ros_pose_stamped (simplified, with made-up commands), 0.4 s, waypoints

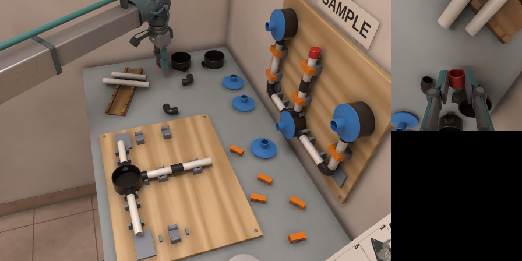R 866 581 930, 2 1 -100, -34 94 0, 24. Base. Camera 682 -455 1662, 20 66 -72, 96 -28 1
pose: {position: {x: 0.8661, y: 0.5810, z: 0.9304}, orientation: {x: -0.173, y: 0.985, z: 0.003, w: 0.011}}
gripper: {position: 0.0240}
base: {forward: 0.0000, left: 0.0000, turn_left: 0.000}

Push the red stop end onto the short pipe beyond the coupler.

pose: {position: {x: 0.8865, y: 0.4199, z: 0.9382}, orientation: {x: -0.113, y: 0.994, z: 0.002, w: 0.008}}
gripper: {position: 0.0130}
